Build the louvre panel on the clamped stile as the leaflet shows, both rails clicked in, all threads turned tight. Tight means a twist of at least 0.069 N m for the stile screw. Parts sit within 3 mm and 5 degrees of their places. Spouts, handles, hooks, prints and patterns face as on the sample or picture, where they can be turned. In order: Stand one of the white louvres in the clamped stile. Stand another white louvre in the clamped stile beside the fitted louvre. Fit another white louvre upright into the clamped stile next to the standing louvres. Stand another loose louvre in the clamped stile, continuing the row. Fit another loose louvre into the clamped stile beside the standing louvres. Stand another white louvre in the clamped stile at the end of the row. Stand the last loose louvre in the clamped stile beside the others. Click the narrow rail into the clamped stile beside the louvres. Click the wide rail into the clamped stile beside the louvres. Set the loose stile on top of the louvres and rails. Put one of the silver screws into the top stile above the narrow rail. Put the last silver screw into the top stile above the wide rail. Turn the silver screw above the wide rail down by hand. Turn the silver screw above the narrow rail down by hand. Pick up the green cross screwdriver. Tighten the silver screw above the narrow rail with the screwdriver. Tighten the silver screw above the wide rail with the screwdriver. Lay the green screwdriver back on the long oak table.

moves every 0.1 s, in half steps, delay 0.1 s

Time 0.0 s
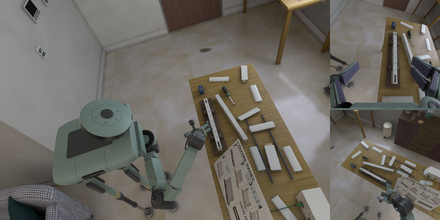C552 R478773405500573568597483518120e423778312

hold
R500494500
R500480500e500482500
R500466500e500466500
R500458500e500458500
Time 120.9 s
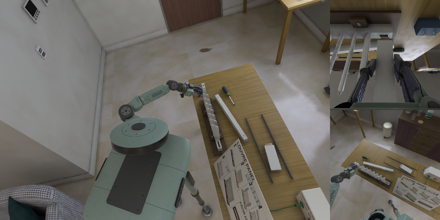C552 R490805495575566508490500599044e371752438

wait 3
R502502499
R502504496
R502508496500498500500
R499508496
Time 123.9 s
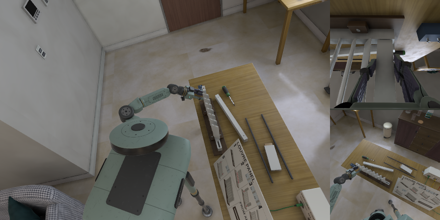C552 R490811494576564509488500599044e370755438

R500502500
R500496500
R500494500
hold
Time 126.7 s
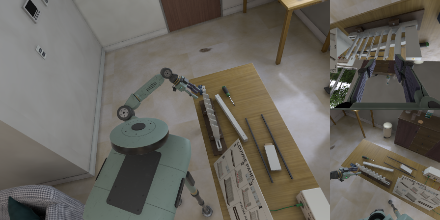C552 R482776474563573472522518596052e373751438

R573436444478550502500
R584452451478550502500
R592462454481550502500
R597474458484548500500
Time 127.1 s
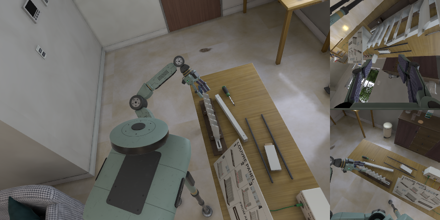C552 R496763462545567441553533578066e396749453

R599486461489542499500
R601496462492540496500
R599506464495538497500
R598516462497534497500
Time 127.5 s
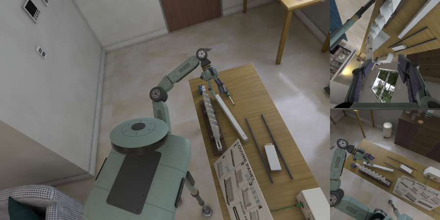C552 R518759454521561423576539552066e428751462

R597522461503532497500
R589528461506528498500
R585532459507526497500e614500460
R572532465509522495500e590482453
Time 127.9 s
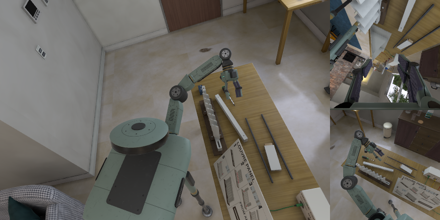C552 R539763445502561421587538531066e459754459

R556528470510516497500e566470452
R545526474510512497500e554466452
R550530470512514496500e558470445
R563542457516518495500e570490441
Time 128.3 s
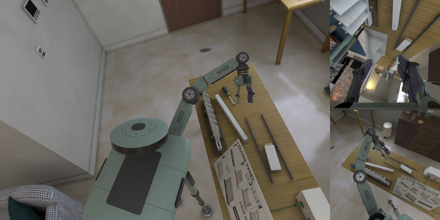C552 R553770438491567426592534519066e480748445

R570554446522520495500
R566560442526518494500
R559562437531518493500
R553562432535518492500
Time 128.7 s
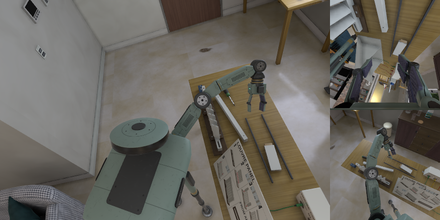C552 R566780427485576437595529511066e492750436

R547564428538516493500
R541566426539514491500e515484467
R532564425541514490500e512492477
R527564422544514490500e514500479
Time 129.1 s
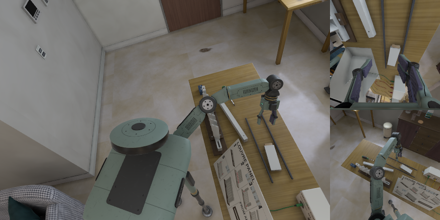C552 R577795412482591463597522506066e498748427

R521562421548512489500e520508476
R513562417551510487500e524512473
R507558417554510487500e530512458
R504552425552510489500e536514446
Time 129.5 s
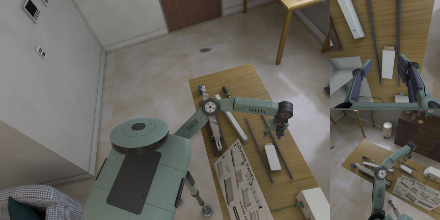C552 R581809394487599500599513502066e503749421

R500548430554508487500e536510433
R496542441554508487500
R495530458545506489500
R496516480531504493500
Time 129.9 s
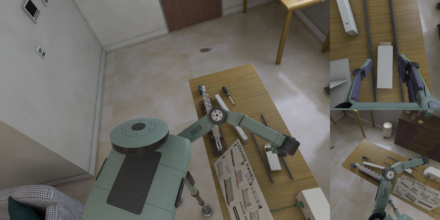C552 R581820377498590544600503498066e511751403

R498508491520502496500
hold
hold
hold
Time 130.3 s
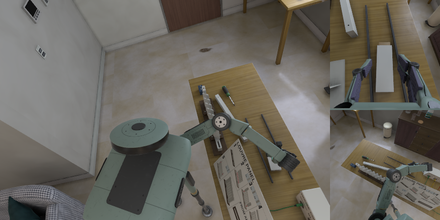C552 R581822376501584555600500497066e513751399

hold
hold
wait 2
R498510501
R498522501
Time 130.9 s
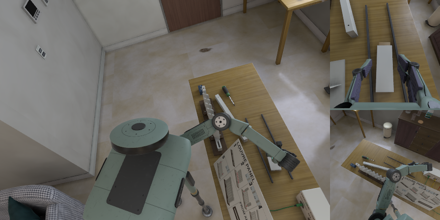C552 R581822376501584555600500498066e513752399

R500538500
R500548500
R500546500
R500532500
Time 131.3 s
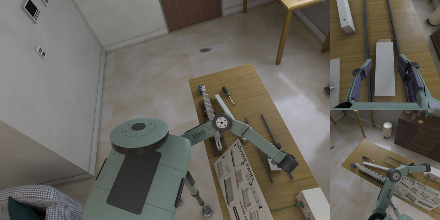C552 R581831376501584555600501498066e514756399

R499524498
R500516500
R500510500
hold
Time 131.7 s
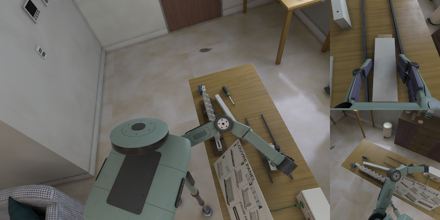C552 R581835376501584555600500498066e515758399

R500500500
R500498500500500500460
R500500500500500500460
R500500500500500500460
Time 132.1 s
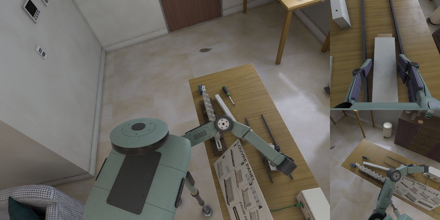C552 R581836376501584555600500498065e515758399

R500500500500500500460
R500500500500500500490
R500500500500500500490
R500500500500500500490
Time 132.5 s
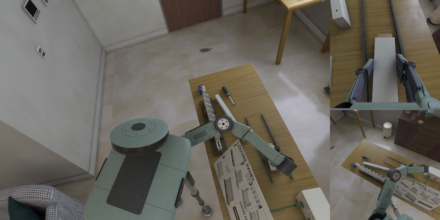C552 R581836376501584555600500498056e515758399

hold
hold
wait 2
R500488500
R501474504
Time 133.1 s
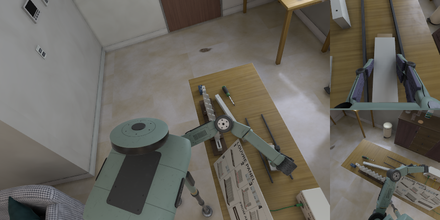C552 R581836376501584555600500498056e515758399

R501466520
R500466538
R500470564
R503478583
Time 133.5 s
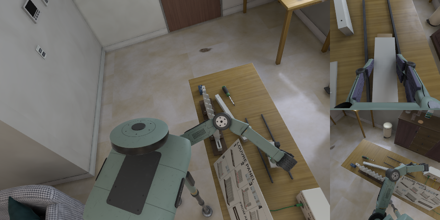C552 R581829380501584555600500497056e513754402

R504482594500498500500e476500563
R503482596e475504564
R502482588
R503482577
